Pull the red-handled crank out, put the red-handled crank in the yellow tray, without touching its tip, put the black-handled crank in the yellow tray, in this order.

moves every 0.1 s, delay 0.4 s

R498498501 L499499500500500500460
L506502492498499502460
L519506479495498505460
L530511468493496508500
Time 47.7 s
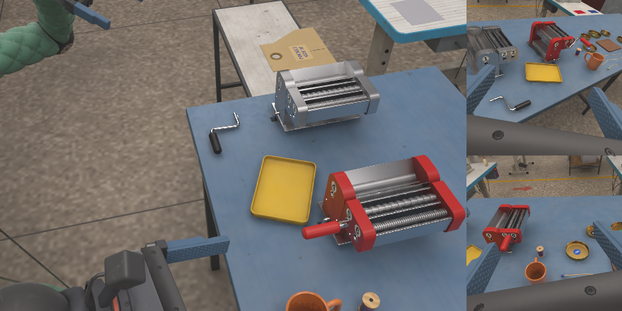C548 R502610302588529537542487410110e432694210 L443617455586532460458500409110e356691553

R500499499 L535513462492495509477
L536513460492495509500
L536513460492496509500
R497498502 L536513460491495509500
L536513459491495510500
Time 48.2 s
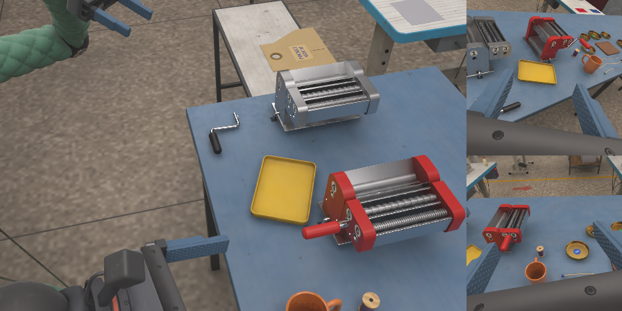C548 R502610303588530536542487410110e432694210 L453621446585536461462490408066e369691548

L537513459491495510500
L537514459491495510500
L537514459491495509500
L537513460491495509500
L536512460491495509500
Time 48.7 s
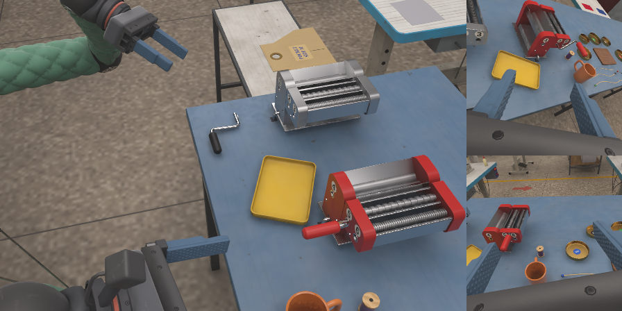C548 R502610303588530536541487410110e432693210 L473628425581544461473470409066e397692531

L536513460491495510500
L537513460491495510500
L537513460491495509500
L537513459491495509500
L537513459491495509500
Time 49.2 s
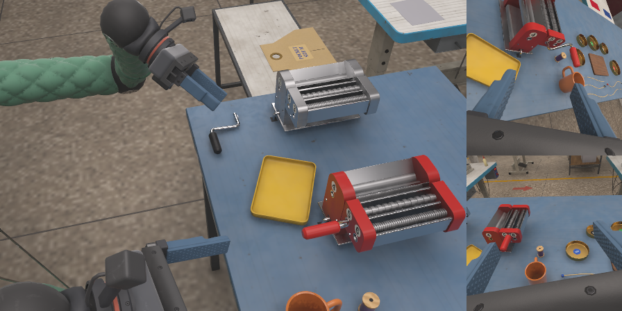C548 R502610303588530536542487410110e432693210 L493636403576552460488452413066e417695510

L537513459491496509500
L537513460491496509500
L533511464492495509500
L529509468493496508500
L520506478494497505500
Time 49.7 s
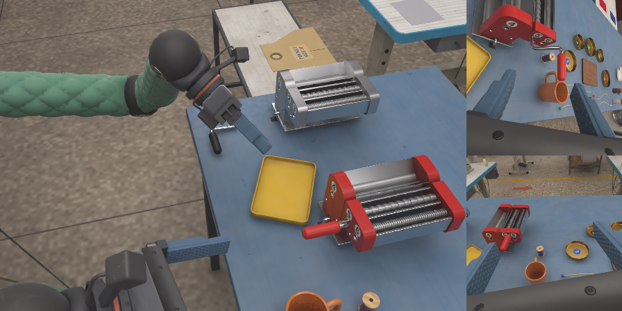C548 R502611303588530536542487410110e432693210 L513644382570558458504438422066e431697488

L509502491
hold
hold
hold
hold
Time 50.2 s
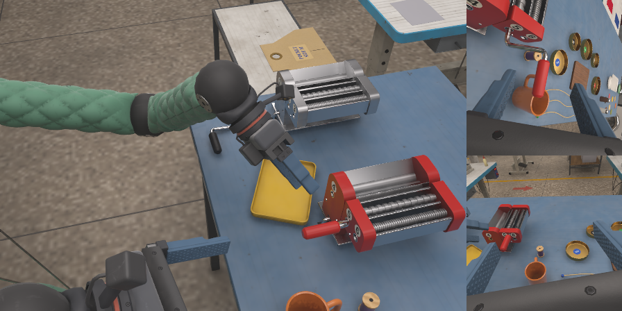C548 R502611302588530537542487410110e432692210 L528649366564562455518430430066e439698468

R499498500
L498497501
hold
L498497501
hold
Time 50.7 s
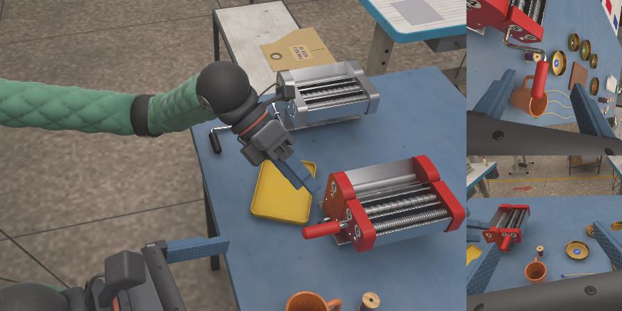C548 R502610302588529537542487410110e432693209 L528649366565561455518430431066e439698468

hold
L505509491e501506488
L512520482e501510482
L514525478e501511480
L513521481
L510518484
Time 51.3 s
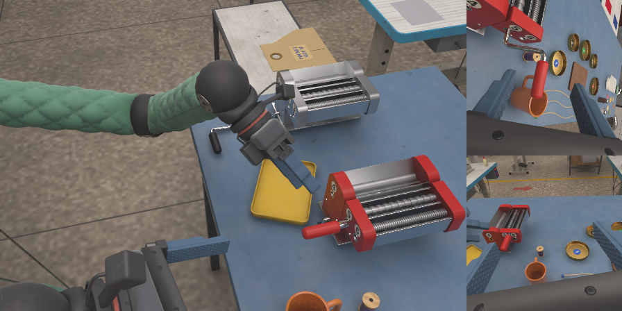C548 R502610303588529537542487410110e432692209 L528649366565561455518430431066e439698468

L508515487
L504508493
hold
hold
hold
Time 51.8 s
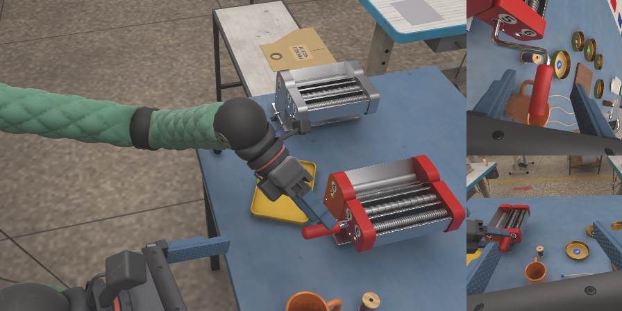C548 R502610302588529537542487410110e432692209 L536661356565561455518430431066e439702461

hold
L499498501501500500460
L499498501501500500460
L499498500500500500460
L499498500499500500462
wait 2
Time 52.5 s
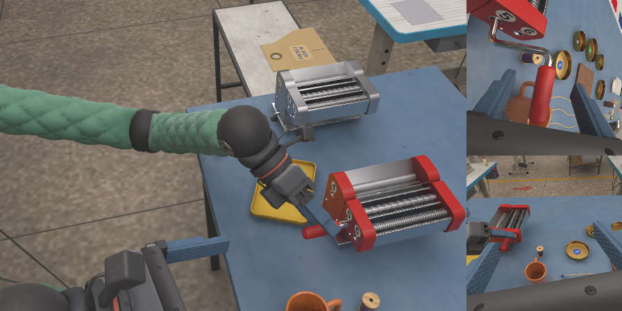C548 R502610302588529537542487410110e432692209 L537663354565562455518430430059e439703459

L497498500
L491498499
L484498497
L480497496
L479497496
L481498497
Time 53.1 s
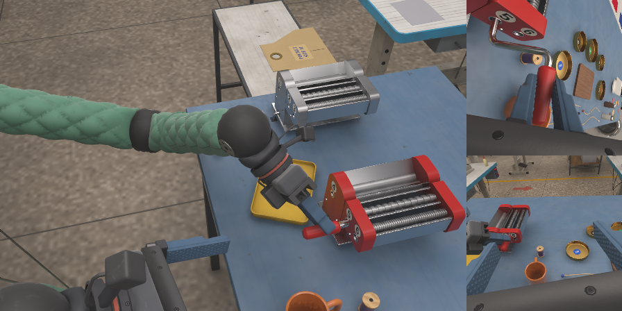C548 R502610302588529537542487410110e432692209 L537663354565562455518430431020e439703459

L483499497
L489499499
hold
hold
hold
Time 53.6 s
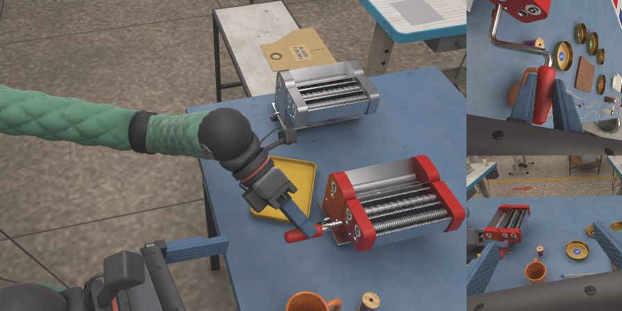C548 R502610302588529537542487410110e432692209 L528662352565561455518430431020e438705460

L496503510506500502500
L494509521513499504500
L493513529517498505500
L493515532518497505500
L494515534519497506500
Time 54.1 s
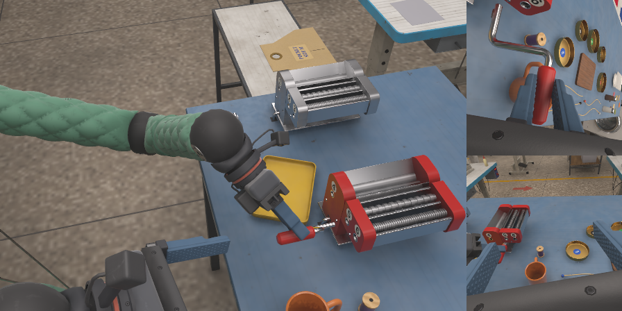C548 R502610302588529537542487410110e432692209 L526663352564562455518431430020e437706460

L496514534519498506500e505470522
L498514534519498506500e506455530
L501514536519497506500e506446532
L504513536519497506500e505449525
L507513537519497506500e504450520
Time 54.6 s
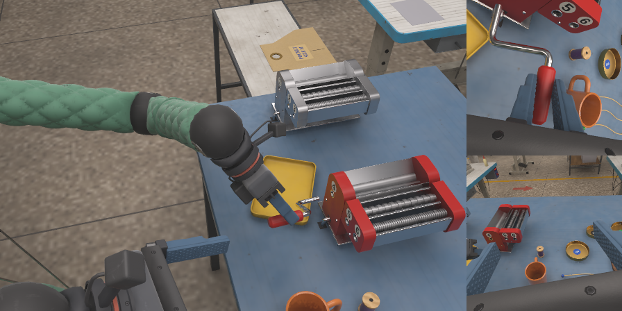C548 R502610302588529537542487410110e432692209 L523671367559578479526457414020e439697470

L510513537519498506500e503456514
L511514537518498505500e503456510
L509519531515498504500e502471505
L506521522511498503500e502489499
L502515511
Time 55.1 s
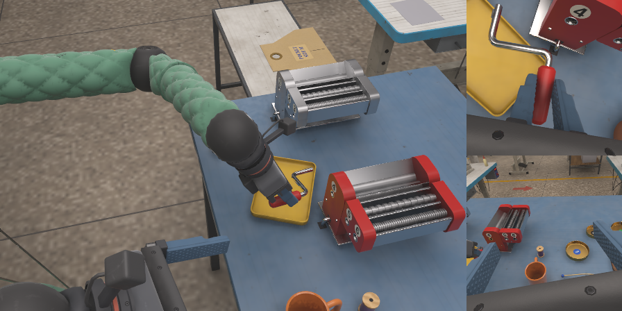C548 R502610302588529537542487410110e432693210 L525679385550586510534491406020e440673485

hold
L499498500500500500500
hold
L499499500
L499506500
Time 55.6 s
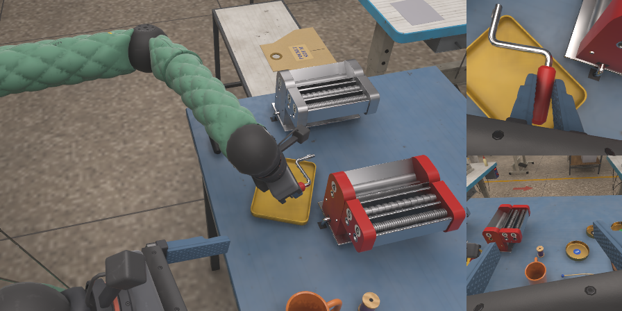C548 R502610303588530537542487410110e432693209 L529689397544585528536512407020e440660489

L498513499500499500500
L498515499
L498513499
L499511500
L499509501
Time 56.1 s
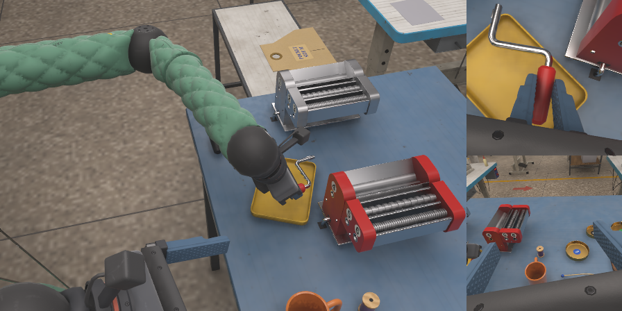C548 R502610302588529537542487410110e432693209 L529691397544585528536512408020e440661489

L499505501
hold
hold
L498498500
hold
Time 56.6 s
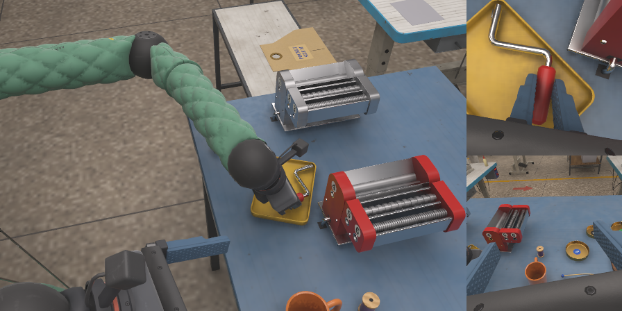C548 R502610302588529537542487410110e432693209 L529698397544585529537512408020e440665488

hold
L499498501500500500510
L499498501500500500509
hold
hold
L499491500
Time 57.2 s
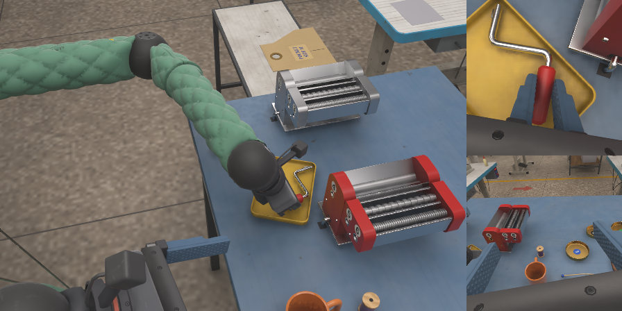C548 R502610302588529537542487410110e432693209 L529698397544585529537512408020e440665488

L499477500
L495466505499500500500
L489462513499501500500e497481511
L482469526498502500500e489472527
L473481537497502501500e479478542
L467492545496502501500
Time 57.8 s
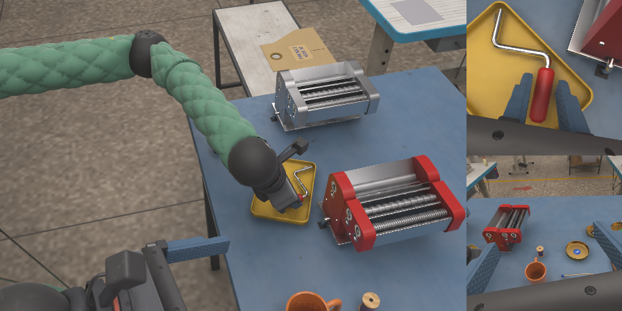C548 R502610303588529537542487410110e432693209 L529694397544585529537512408029e440663488

L465497547497502502500
L465497548497502502500
L466497546497503502500
L465497548496503501500
L465497548496502501500
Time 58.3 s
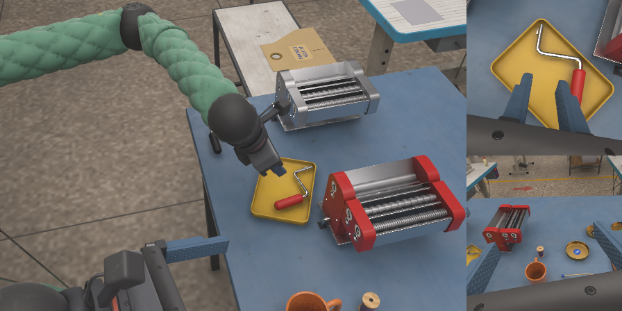C548 R502610303588529537542487410110e432693210 L520682408544586525534509407029e432654505

L465498548497502502500
L465497547497502502500
L467498544497502501500e454504535
L471498538497502501500e458501530
L479498527
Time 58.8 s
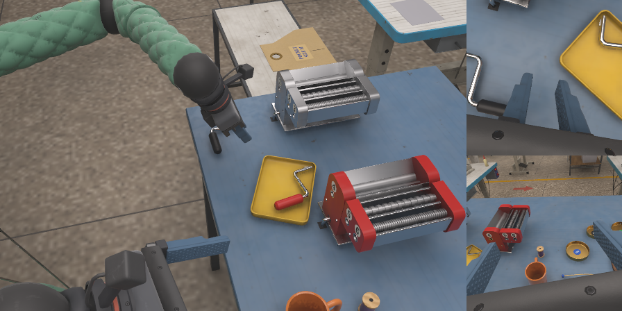C548 R502610303588529537542487410110e432693210 L501681434543588517530504405029e411657529

L489498514499501501500
hold
R499499500
L499499500
L501507501500500500522
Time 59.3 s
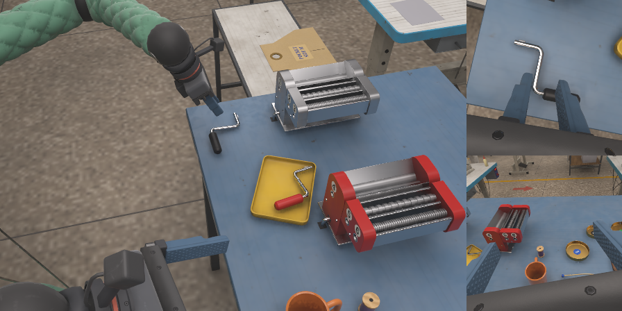C548 R502610303588529537542487410110e432694210 L486681454542590511526500403029e389658546

L504522501
L507533502501500500500
R499499501 L507534502
L506530502
R498498501 L505526502
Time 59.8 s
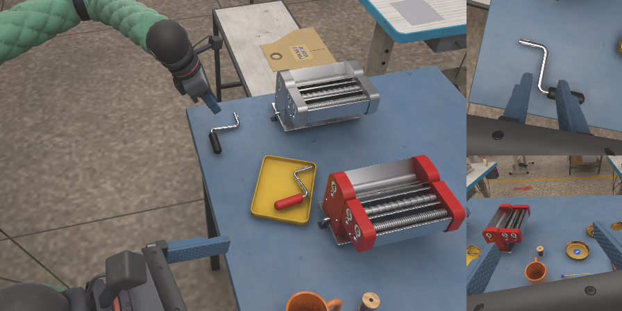C548 R502610302588529537542487410110e432693210 L486681455542590511526500403029e387658547

L503518502
hold
L499500501
hold
hold
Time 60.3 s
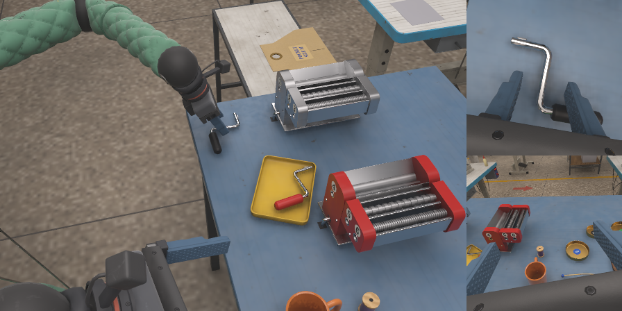C548 R502610302588529537542487410110e432694210 L490698456542590512526501403051e387667546

L499499500500499500460
L499499500500500500460
L499499500500500500460
hold
L499498500500500500471
hold
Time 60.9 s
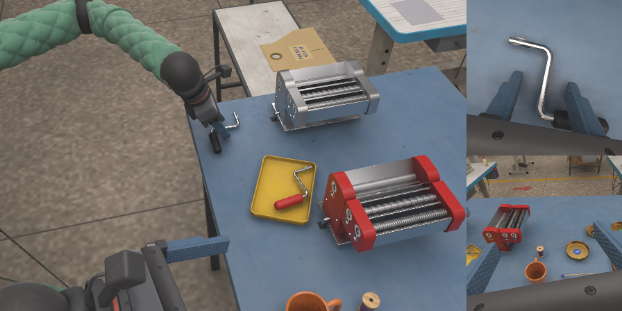C548 R502610303588529537542487410110e432693210 L490700456542590512526501404051e387668545

hold
L498499501
L498491501
L499478501
L502467496e510485496
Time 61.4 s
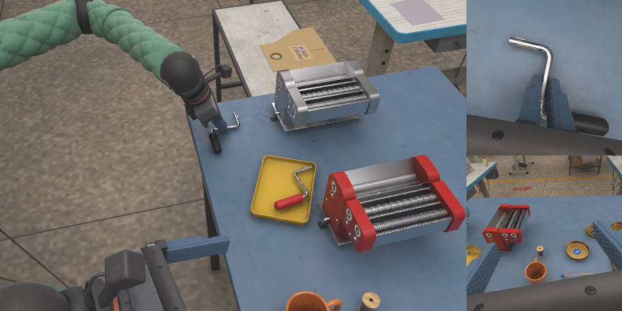C548 R502610303588529537542487410110e432693210 L490700456542590512526501403008e387668545

L506463488e518483491
L513469476e531485481
L521483465e539492474
L527491456
L529496453
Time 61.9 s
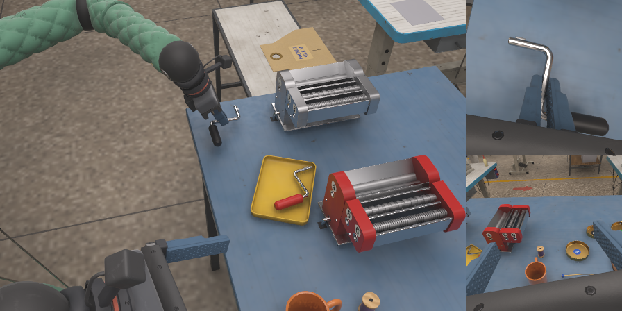C548 R502610303588529537542487410110e432693210 L491691455542590512526501403008e389665545

R498498500 L528497453499501499500
L527498454
L527498453
R498498501 L527500455
L523504461
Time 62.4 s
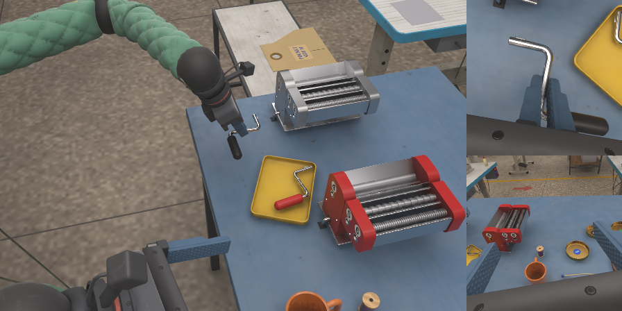C548 R502611303588530537542487410110e432693210 L504685435541590512526501403008e408660532

L516511472
L509513484
L503507494
L499500499
hold
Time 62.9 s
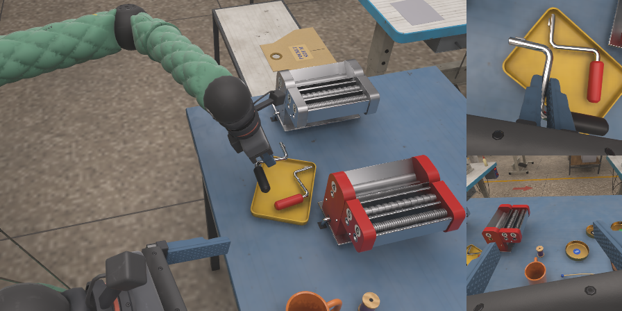C548 R502611302588530536542487410110e432693210 L518686413542590511525500403008e426660512

hold
L499506500500500499500
L499513500
L499515500
L499512500
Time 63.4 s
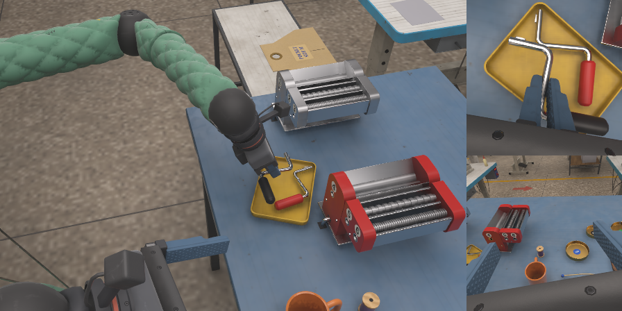C548 R502610302588529536542487410110e432693210 L519690410542590511525500403008e429662509

R498498500 L498511500
L498510500
L499506501
hold
hold
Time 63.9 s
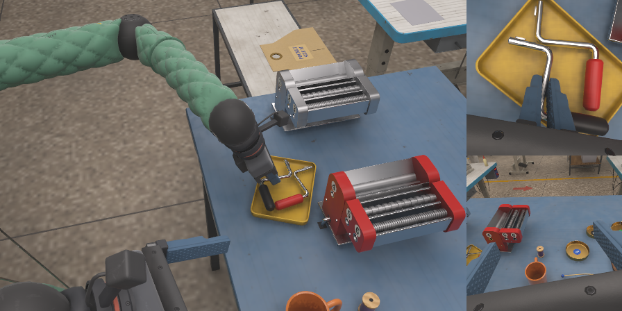C548 R502610303588529537542487410110e432693210 L519696410543590511525500403008e428665509

hold
L499498500500500500532
hold
hold
hold
L498492501
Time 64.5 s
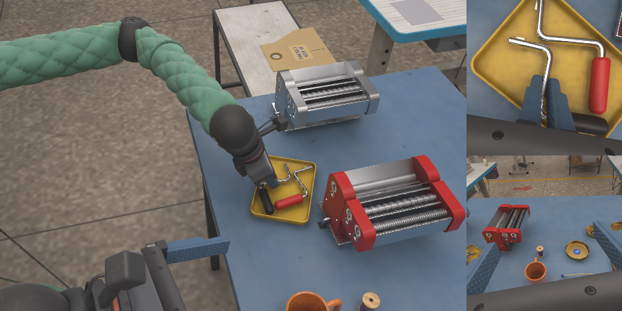C548 R502610302588529537542487410110e432693210 L519699410543590511525500403008e428667509

L498480501
L497469501
L494465500
R498498501 L488463501e502480501
L479463503
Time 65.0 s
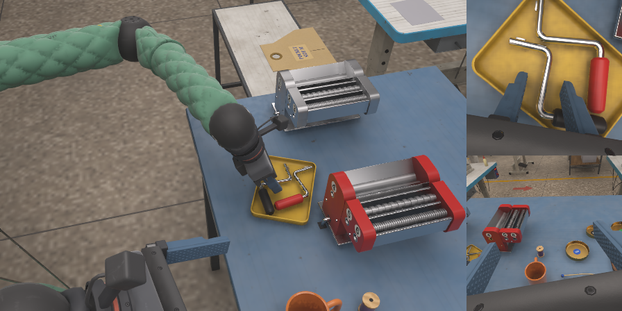C548 R502610302588529537542487410110e432693210 L519697410543590511525500403040e428666509

L469464505
L463467505
L464471505
L468475504e493486510
Re500503502 L477482502e496483506
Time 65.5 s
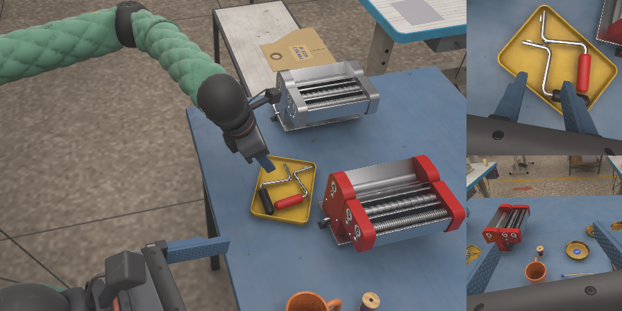C548 R502610302588529537542487410110e432693210 L513680411543590511525500403040e428657511

L489491501e499488502
Le501498499
hold
hold
hold
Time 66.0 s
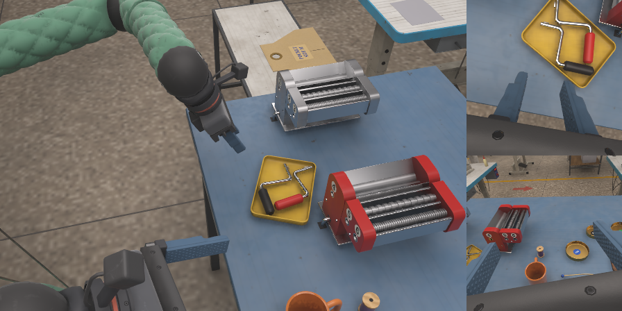C548 R502610302588529537542487410110e432693210 L498668412543590511525500403040e423648517

hold
hold
hold
hold
hold
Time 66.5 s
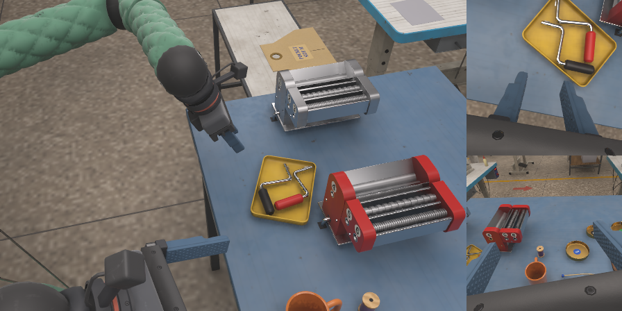C548 R502610303588529537542487410110e432693209 L498668412543590511525500403040e423647517

hold
hold
hold
hold
hold
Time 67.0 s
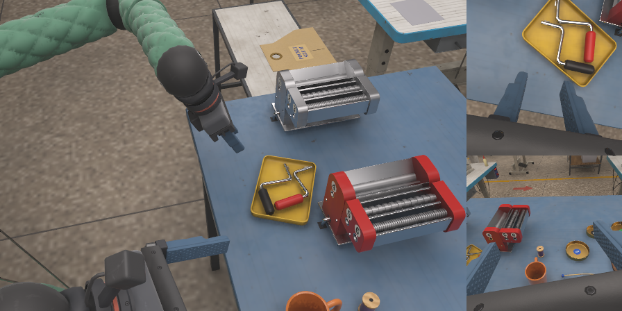C548 R502610303588529537542487410110e432693210 L498668412542590511525500403040e423647517

hold
hold
hold
hold
hold
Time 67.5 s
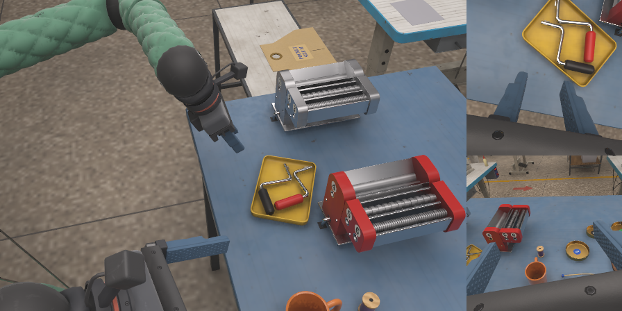C548 R502610303588529537542487410110e432693210 L498668412542590511525500403040e423647517

done
